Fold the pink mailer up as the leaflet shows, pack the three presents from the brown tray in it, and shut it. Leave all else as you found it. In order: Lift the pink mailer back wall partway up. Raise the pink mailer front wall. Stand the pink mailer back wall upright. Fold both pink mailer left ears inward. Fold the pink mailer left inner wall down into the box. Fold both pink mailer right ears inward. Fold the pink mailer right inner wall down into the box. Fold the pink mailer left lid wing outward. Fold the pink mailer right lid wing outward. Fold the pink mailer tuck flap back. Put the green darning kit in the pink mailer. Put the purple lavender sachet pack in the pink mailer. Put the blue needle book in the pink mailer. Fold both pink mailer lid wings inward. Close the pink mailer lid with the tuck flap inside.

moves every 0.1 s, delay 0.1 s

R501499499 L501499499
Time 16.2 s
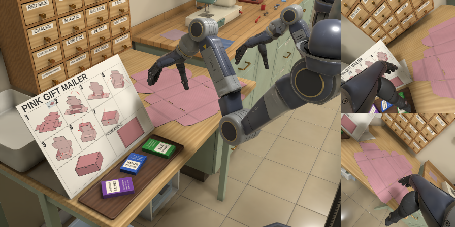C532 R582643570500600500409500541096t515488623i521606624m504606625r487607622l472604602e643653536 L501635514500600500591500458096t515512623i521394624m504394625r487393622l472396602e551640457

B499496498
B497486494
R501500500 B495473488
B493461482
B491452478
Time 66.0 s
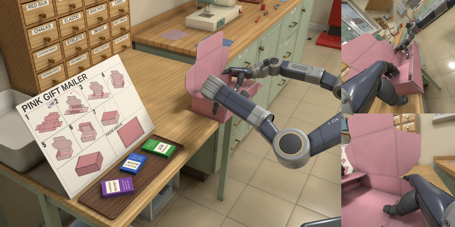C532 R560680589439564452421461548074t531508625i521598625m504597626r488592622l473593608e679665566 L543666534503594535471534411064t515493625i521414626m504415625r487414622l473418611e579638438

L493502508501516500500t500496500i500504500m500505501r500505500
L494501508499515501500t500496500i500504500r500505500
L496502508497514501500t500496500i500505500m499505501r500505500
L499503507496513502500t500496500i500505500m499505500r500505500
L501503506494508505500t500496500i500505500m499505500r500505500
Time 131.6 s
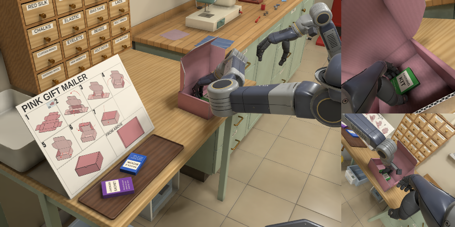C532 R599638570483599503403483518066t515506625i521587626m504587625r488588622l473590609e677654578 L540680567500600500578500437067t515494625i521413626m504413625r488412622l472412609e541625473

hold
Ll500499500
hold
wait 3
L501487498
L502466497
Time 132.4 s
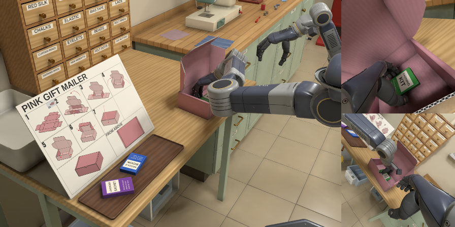C532 R599638570483599503403483518066t515506625i521587626m504587625r488588622l473590609e677654578 L541678567500600500578500437068t515495625i521412626m504412625r488411622l473410609e541624473

L503453493
L504453486e491477493
L504464474
L503481459
L498493451
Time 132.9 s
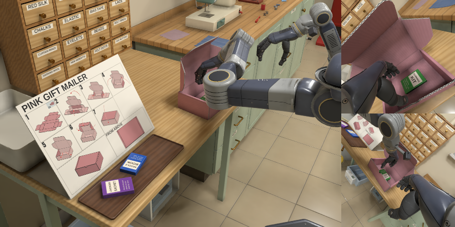C532 R599638570483599503403483518066t515506625i521587626m504587625r488588622l473590609e677654578 L542658556499600501578501437068t515495625i521412626m504412625r488411622l473410609e535616465

L489498450e485503456
L480500452e488502454
L473500455e491504451
L470500458e495505451
L469501458499501499500e499505451
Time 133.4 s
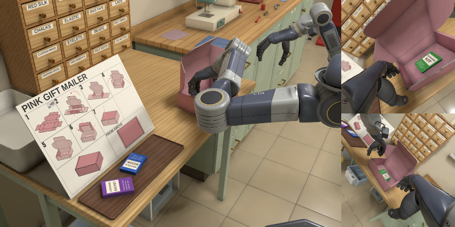C532 R599638570483599503403483518066t515506625i521587626m504587625r488588622l473590609e677654578 L531657530500600500578501437068t515495625i521412626m504412625r488411622l473410609e529619438

L469502458499503499500e503506451
L469502459500505500500e507507451
L469503459500507500500e510505451
L470504458500508500500e514506452
L469505458500509500500e516505458
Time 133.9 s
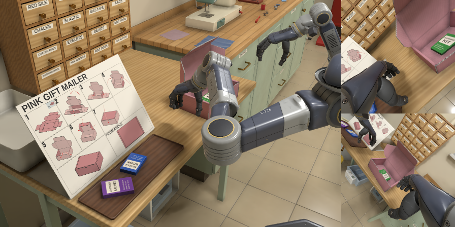C532 R599638570483599503403483518066t515506625i521587626m504587625r488588622l473590609e677654578 L513659507500600500571500429068t515495625i521412626m504412625r488411622l473410609e533622411

L469505459500509500500e518506461
L470505459500509500500e518507468
L470505459500510500500e517506473
L470505459500510501500e515504478
L470504459500509501500
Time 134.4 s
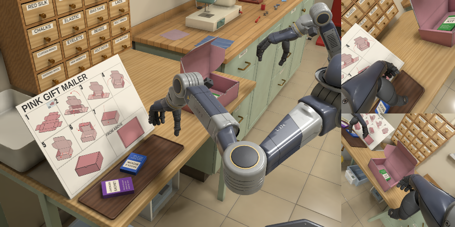C532 R599638570483599503403483518066t515506625i521587626m504587625r488588622l473590609e677654578 L496662485500600500557500418068t515495625i521412626m504412625r488411622l473410609e543625393

L469504459500509500500
L469505459500510500500
L470505459499510501500
L470504459499509501500e499498500
L470504459500509500500e495495504
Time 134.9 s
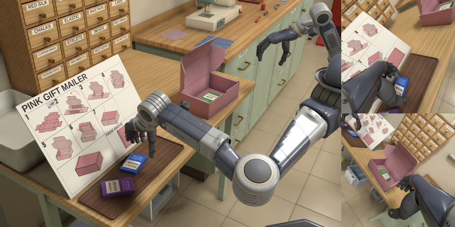C532 R599638570483599503403483518066t515506625i521587626m504587625r488588622l473590609e677654578 L479665462500600500541500409068t515495625i521412626m504412625r488411622l473410609e546627390

L470504459500510500500e492493508
L470505460499510501500
L469505459499509501500
L477503469500507500500
L491500486
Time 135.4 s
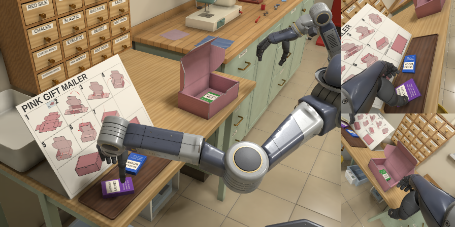C532 R599638569483599503403483518066t515506625i521587626m504587625r488588622l473590609e677654578 L463668441501600501525501403068t515495625i521412626m504412625r488411622l473410609e540623398

hold
L501499499499500501500
hold
hold
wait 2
L502499501
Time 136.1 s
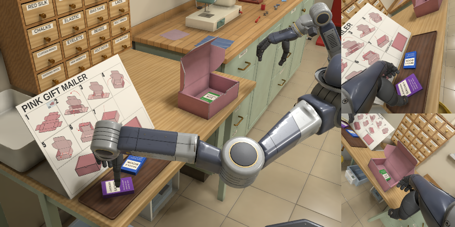C532 R599638569483599503403483518066t515506625i521587626m504587625r488588622l473590609e677654578 L462668440500600500524500403068t515495625i521412626m504412625r488411622l473410609e539623398

L503499501
hold
L501499500
hold
L501501500t500502500i500497500m500498500r500498500l500497499
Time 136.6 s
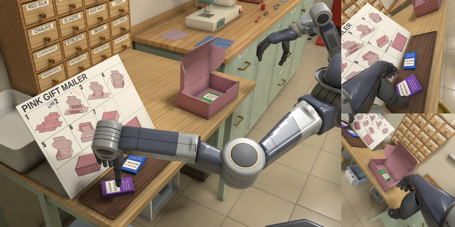C532 R599638569483599503403483518066t515506625i521587626m504587625r488588622l473590609e677654578 L462668440500600500525500403068t515495625i521412626m504412625r488411622l473410609e540623398

L500513499
L499525498r500498500
L499526499
L500521500
L502512500
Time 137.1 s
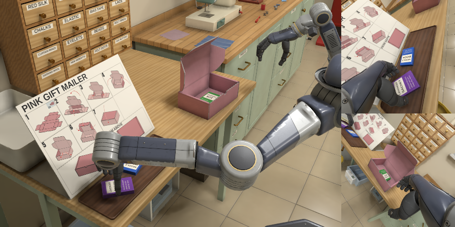C532 R599638569483599503403483518066t515506625i521587626m504587625r488588622l473590609e677654578 L462678440500600500525500403072t515497625i521410626m504410625r488409622l473407608e540628400

hold
hold
hold
Lt500496500i500503500m500504500r500504500l500504501
Lt500489500i500511500m500512500r500512500l500512501
Lt500489500r500512500l500512501
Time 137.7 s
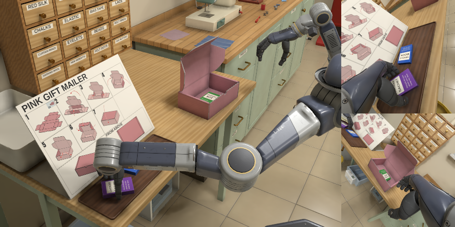C532 R599638569483599503403483518066t515506625i521587626m504587625r488588622l473590609e677654578 L462680440500600500525500403069t515495625i521411626m504412625r488411622l473410609e540628400

Lt500489500i500510500m500511500r500511500l500510500
Lt500502500i500504500m501500500r500501500
Lt500495500i500502500m501500500r500501500
Lt500487499i500504499m501501499r500501500
Lt500480498i500507499m500504499r500502500
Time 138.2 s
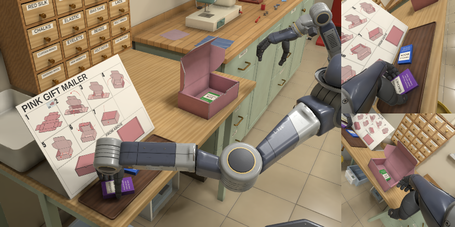C532 R599638569483599503403483518066t515506625i521587626m504587625r488588622l473590609e677654578 L462680440500600500525500403055t516489625i521420626m504420625r487420622l473422609e540628400

Lt500482498m500505499
Lt500482497i500510499m500507499r500503499l499502500
hold
hold
hold
L502478501e499488495
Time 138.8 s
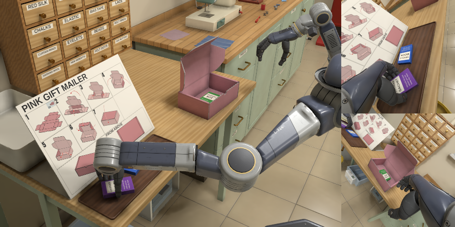C532 R599638569483599503403483518066t515506625i521587626m504587625r488588622l473590609e677654578 L462680440500600500524500403053t516488624i521420625m504420625r487421621l472424609e540628400

L504460505500499500500e500481490
L514462517500496500500
L525476531500493500500
L531486538500491500500
L533492541500491500500e511505488
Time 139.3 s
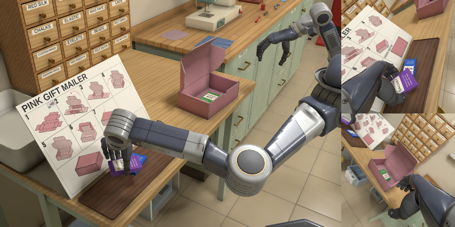C532 R599638569483599503403483518066t515506625i521587626m504587625r488588622l473590609e677654578 L471664452500600500534500406053t516488624i521420625m504420625r487421621l472424609e544625392

L533495542500491500500e507502492
L533495542501490500500e503500496
L534495542501490499500e500500500
L534495542501490500500e495496505
L533495542501491500500t499482498
